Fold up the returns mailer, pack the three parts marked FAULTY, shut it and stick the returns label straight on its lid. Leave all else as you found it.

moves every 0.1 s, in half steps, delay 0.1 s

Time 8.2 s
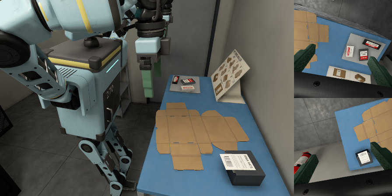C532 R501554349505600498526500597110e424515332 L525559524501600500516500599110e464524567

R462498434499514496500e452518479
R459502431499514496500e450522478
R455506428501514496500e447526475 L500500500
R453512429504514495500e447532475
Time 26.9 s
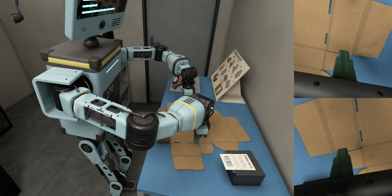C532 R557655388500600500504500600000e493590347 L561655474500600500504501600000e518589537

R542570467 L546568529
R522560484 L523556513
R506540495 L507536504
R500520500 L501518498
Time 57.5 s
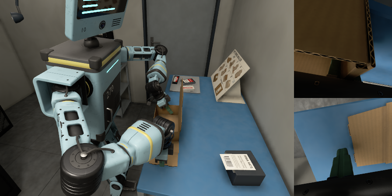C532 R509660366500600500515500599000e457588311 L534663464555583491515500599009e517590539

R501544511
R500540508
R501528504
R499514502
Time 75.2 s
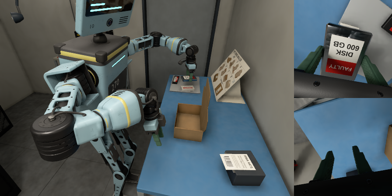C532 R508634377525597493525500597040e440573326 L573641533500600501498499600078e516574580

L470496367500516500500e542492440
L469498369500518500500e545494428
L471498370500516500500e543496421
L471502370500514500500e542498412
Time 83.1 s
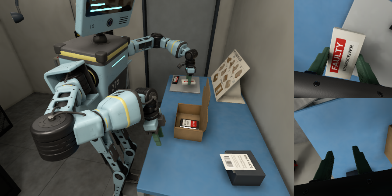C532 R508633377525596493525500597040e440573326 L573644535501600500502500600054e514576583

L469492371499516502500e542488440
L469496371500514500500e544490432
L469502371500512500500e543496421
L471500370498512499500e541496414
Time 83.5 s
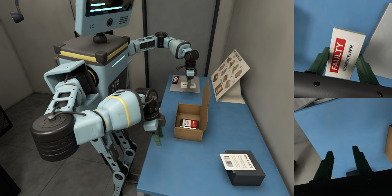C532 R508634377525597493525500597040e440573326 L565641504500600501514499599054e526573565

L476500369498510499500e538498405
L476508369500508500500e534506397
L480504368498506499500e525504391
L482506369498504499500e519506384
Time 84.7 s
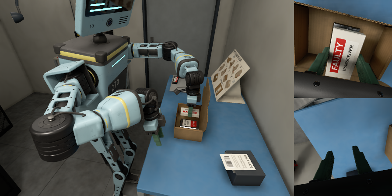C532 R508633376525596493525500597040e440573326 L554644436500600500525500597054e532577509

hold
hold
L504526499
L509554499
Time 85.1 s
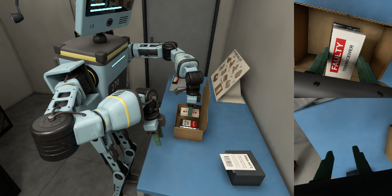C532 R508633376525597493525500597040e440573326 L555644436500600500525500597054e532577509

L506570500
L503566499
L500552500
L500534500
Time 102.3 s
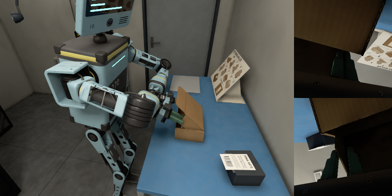C532 R537639415587542474532492594020e489582361 L555643462598513483516509598002e525616542

R493432422468492534500e446400437
R512430420464484541500e433390440
R514436448464476541500e438402462
R514444483467466538500e453418483
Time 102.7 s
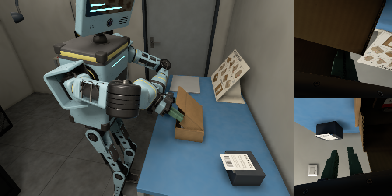C532 R536623401577557471518524595020e477559349 L555643463598513483516509598002e525616543

R514450510470460537500e466428500
R510458528470456535500e480440511
R509458538474452532500e485444516
R505464544475452532500e491450522
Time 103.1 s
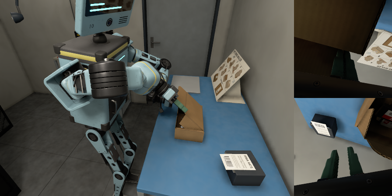C532 R538614404570569480483543589020e472548350 L555643463598513483516509598002e524616543

R505462545475452532500e496454528
R506468548474452532500e505462533
R507480550474450530500e515474538
R510492557474450530500e529482549
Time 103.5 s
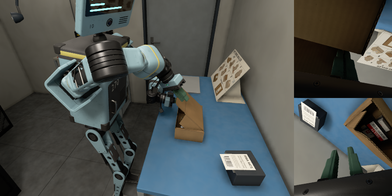C532 R539607414558581489444549566020e471538356 L555643463598513483516508598002e525616543

R512504564472452529500e541490559
R513514567473452527500e547502565
R512516562476456524500e543506564
R507512538485474514500
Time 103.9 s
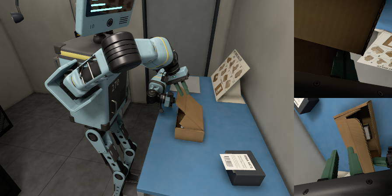C532 R542608428544589490416544531020e480536368 L555643463598513483516508598002e525616543

R502506513494490505500
R500498500
hold
R501504498500500500530
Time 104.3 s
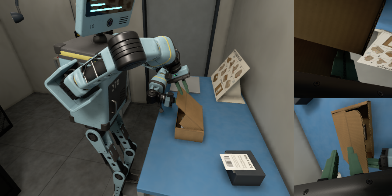C532 R543609431541591490412542522020e483536374 L555643463598513483516509598002e525616543

R499514496
R498526493
R495538494
R494544500
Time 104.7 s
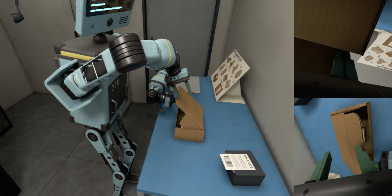C532 R542613430541591490412542522050e484538373 L555643463598513483516509598002e525616543

R493548502
R493554502
R498556499e515520507
R503554499e514518509
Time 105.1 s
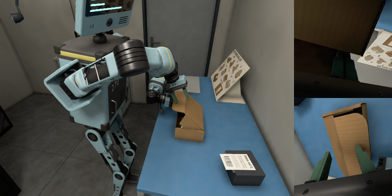C532 R540624431540591490412541522050e487543373 L555644463598512483516508598002e525616543

R507548498499500497500 L500502500497500495500
R509544497 L498506499497500491500
R507528498 L498504499
hold
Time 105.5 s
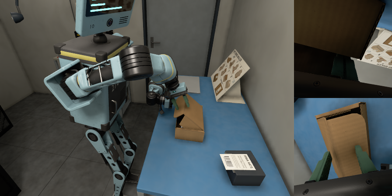C532 R542632430541591490412542522050e489546374 L555645463598508483516509598002e524618542

hold
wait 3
L498498499
hold
hold
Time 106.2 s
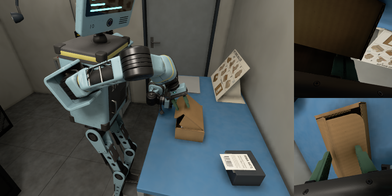C532 R542632430541591490412542522050e490547375 L555645463598508483516509598002e524618542

R501504498 L498498499500502500518
L491498501
L465496510499500502500e499502502
L447494521500502508500e490512520
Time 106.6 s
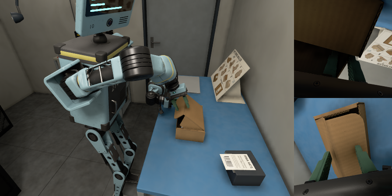C532 R541632430541591490412542521050e489547375 L553644463598508483517509598020e524618542

L480488546502506528500e485490575
L527484569504512547500e488444620
L553482573504514556500e487410630
L556488563504514556500e480406613
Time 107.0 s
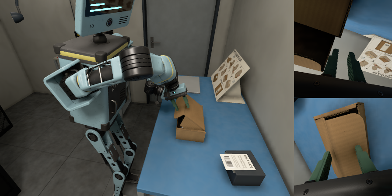C532 R541632430541591490412542521050e489547374 L554641476590537476521513597020e521608564

L557494540504516554500e484414579
L557504518504516554500
L563512499504514554500
L568514483503514551500
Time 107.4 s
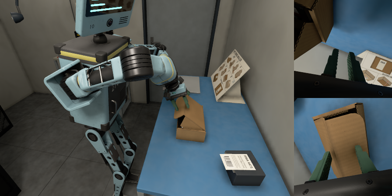C532 R541632430541591490412542521050e490547374 L567641482565569469525519595020e520593574

L567518473503514551500e528488456
L566518470503514551500e531514440
L556518467502514549500e533516427
L547518462502512540500
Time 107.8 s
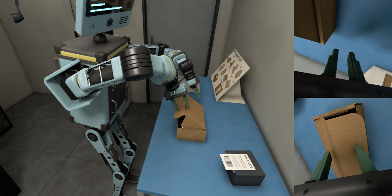C532 R541632430541591490412542522050e490547374 L581644475532588465527527592020e526593562

L542516459503512537500
L534518450503510532500
L518522422502508526500
L501526396502506520500
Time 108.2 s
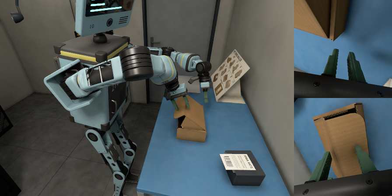C532 R542632430541591490412542522050e490547375 L588648462506593464527533591020e532594538

L484528382
L475528385501500503500e494506398
L469526398501498503500e489504407
L465522416502498507500e484506417
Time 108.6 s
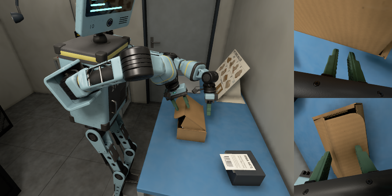C532 R542632430541591490412542522050e490547374 L583654437500594465526534591020e531596514

L463516449502500513500e485506445
L467512479504500516500
L482504497
hold
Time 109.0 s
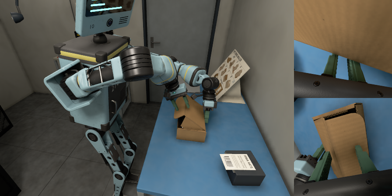C532 R541632430541591490412542521051e490547374 L577656431493594467523534591020e529597506

hold
R504502499499500496500
R509508499495500482500
R513516498492498466500
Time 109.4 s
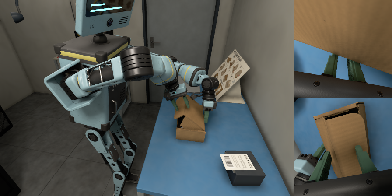C532 R542633430545588489414547521051e490547375 L576656430493594467522534591020e529597506

R513522498492498460500
R511524497493498462500 L496502499
R511528499494500471500
R511530499496500480500
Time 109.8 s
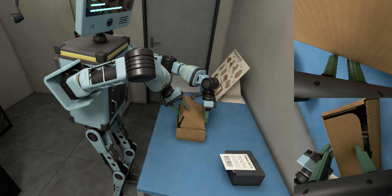C532 R544637430564575486427566517051e492549378 L576656430493594467522534591020e529597506

R504530499
R496526499500500500500
R489516501504502522500e496492499
R483510501509502545500e488480486
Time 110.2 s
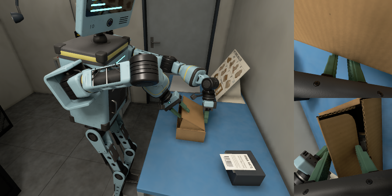C532 R543643430564576485426565516051e494554380 L576656430492594467522534591020e529597506

R485502500513502560500e487504462
R485502500515500567500e496544453
R487506500518500570500e504558468
R487512502518500570500
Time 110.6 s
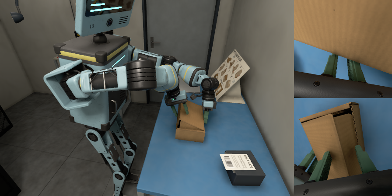C532 R540643430523597494405523522051e493560372 L576656430492594467523534591020e529597506

R489516503514498557500
R488524505510498541500
R491530503506500523500
R496530501
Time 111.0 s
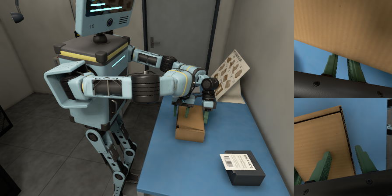C532 R539647431492600502403492522051e496569374 L576656430492594467523534591020e529597506

R497524501
R498516499
hold
hold
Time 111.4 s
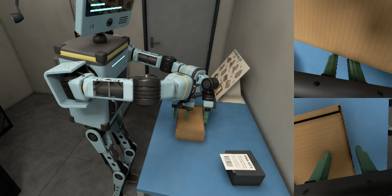C532 R539650431492600502403492522050e496571374 L576656430492594467523534591020e529597506

R498468480501500498500e489474482 L508464509500500500515
R500438454500498492500e472454456 L514426521
R517436419501494471500e449452421 L512402543507498498500
R531462394502488453500e431470399 L500412569518498497500
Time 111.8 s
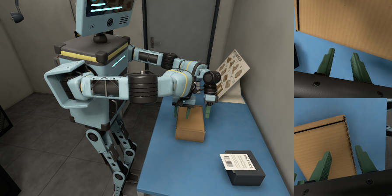C532 R540640421503600502402502520050e490563365 L578643435493595469523532592035e532590511

R538482382503486444500e418488393 L484434598529498494500
R544488384504486440500e412504399 L473456615536498492500
R543494388502486440500 L467474613536498492500
R541492387502486440500 L470480596531498495500
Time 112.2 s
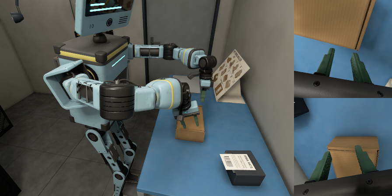C532 R548637399539592507408538511050e476562347 L574632455498599489522512597035e534583524

R540490385502486438500 L483486555520500498500
R538492384502486438500
R538496390503488442500
R538498399502488446500
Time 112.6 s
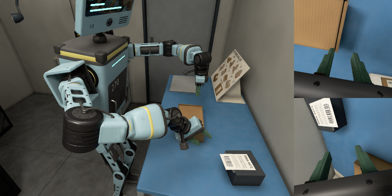C532 R556635375575565515434575504050e455573331 L571630465500600500522500597035e534579533

R537522421501490456500
R537554447500494473500
R529554473500498485500
R515524492
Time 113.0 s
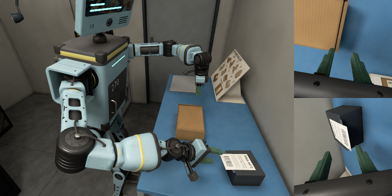C532 R564643361588541522457590501050e447592328 L571630465500600500522500597035e534579532

R504504499
hold
hold
hold
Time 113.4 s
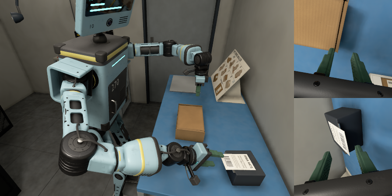C532 R565643361589541522458591502050e447594329 L571630465500600500522500597035e534579532

hold
L502502501
hold
R502500501 L500502500
hold
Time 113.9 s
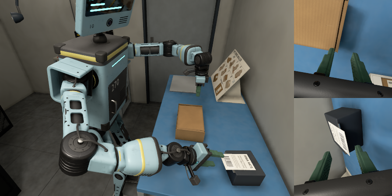C532 R565643361589541522458591502050e447594329 L571630465500600500522500597035e534580532

hold
R513506504
R529510507500498500500
R533512508
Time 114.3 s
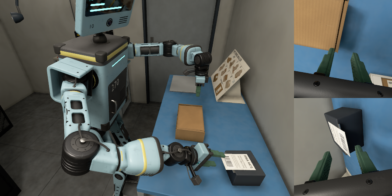C532 R568645361589541522458591502050e450594330 L571630465500600500522500597035e534580532

R530510503
R525510501
R523508501
hold
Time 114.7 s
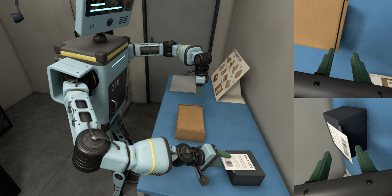C532 R574647362589541522458591501050e456595333 L571630465500600500522500597035e534580532

R504502499
hold
hold
hold
hold
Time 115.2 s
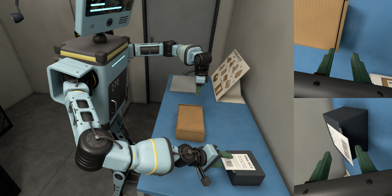C532 R575647362589541522458591501050e457595333 L571630465500600500522500597035e534580532

hold
R498500499
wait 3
R500502500500498500460
R500500500500498500460
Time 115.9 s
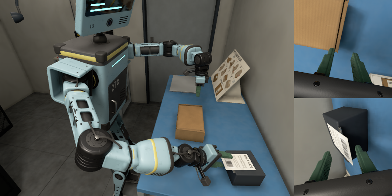C532 R574647362589541522458591501050e456595333 L571630465500600500522500597035e534580532

R500500500500500500460
R500500500500500500467
hold
hold
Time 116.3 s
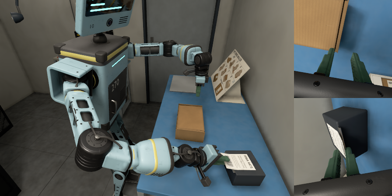C532 R574647362588541523458591501005e456595333 L571630465500600500522500597035e534580532

R494486500
R487458502
R476426503
R464406508
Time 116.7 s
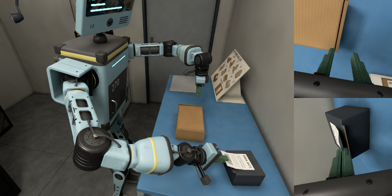C532 R573640362588541523458591501000e454588331 L571630465500600500522500597035e534580532

R457418531500502500500
R460452569502506501500
R466480596502508501500
R469494608500508500500
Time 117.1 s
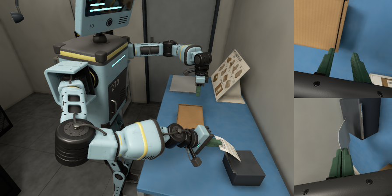C532 R563626372589541520458591503000e449584328 L571630465500600500522500597035e534580532

R470500610500508500500
R472502613501508498500e549524524
R472502613501508498500
R470506612500508500500
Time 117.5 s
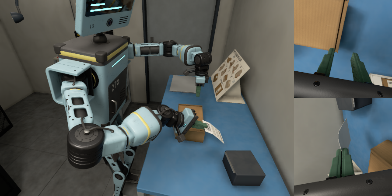C532 R557626393590541516458591505000e455588331 L571630465500600500522500597035e534580532

R470504610500510500500
R470504612500510500500e581528565
R471504608500508500500e580524573
R474504599500508500500
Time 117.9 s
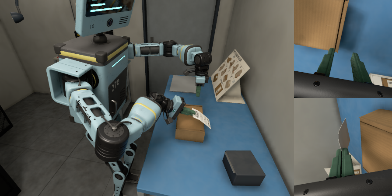C532 R550627421591541509459591508000e475596346 L571630465500600500522500597035e534579532

R481504569
R491500531500502500500
hold
hold
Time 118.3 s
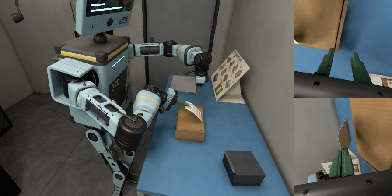C532 R546628433591541506459591510000e482599354 L571630465500600500522500597035e534580532

hold
hold
R494522505 L497504476
R489542507 L491508447
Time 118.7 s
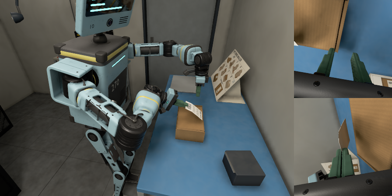C532 R546628432591541506459591509000e482599354 L571630465500600500522500597035e534580532

R488548505 L487510427e499498437
R491540501 L489510421
R491536501 L487512421
R491532501e498514506 L487520421
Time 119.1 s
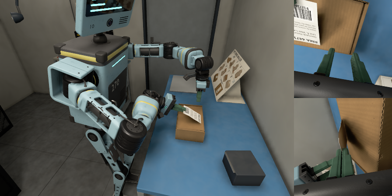C532 R544637434591541506459591510000e481605355 L569632451500600500522500597035e534580519

R493530502 L488530425
R496526501 L487540433
R497516501 L488542444
L490542457
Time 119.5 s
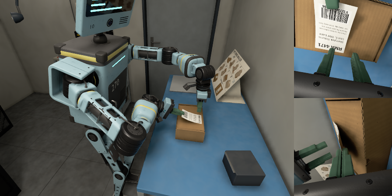C532 R543643434591541506459591510000e480608356 L566639435499600501522500597035e530583503

R500500500 L494538477
L498532493
L501524498
L500516500
